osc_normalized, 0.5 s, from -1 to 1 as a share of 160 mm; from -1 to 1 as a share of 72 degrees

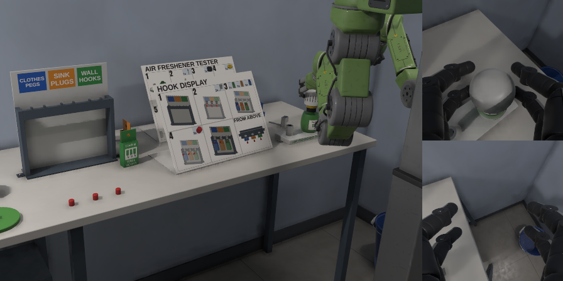R 570 -376 279, 70 -26 -67, -34 -94 0, 88, tips 19 -52 147, 18 52 147, -18 52 147, -18 -52 147. L 544 -103 180, 66 -43 -62, -55 -84 0, 45, tips 19 31 147, 18 -30 147, -18 -33 147, -18 33 147. Base. Camera -831 1150 691, 80 -47 -37, -49 -87 3

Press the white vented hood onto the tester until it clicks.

[0.000, 0.000, 0.000, 0.000, 0.000, 0.000, -0.40, 0.000, 0.000, 0.000, 0.000, 0.000, 0.000, 0.000, 0.000, 0.000, 0.000, 0.000, 0.000, -0.001, -0.004, -0.234, 0.001, 0.002, 0.000, 0.28, 0.000, 0.000, 0.000, 0.000, 0.000, 0.000, 0.000, 0.000, 0.000, 0.000, 0.000, 0.000, 0.000, 0.000, 0.000]
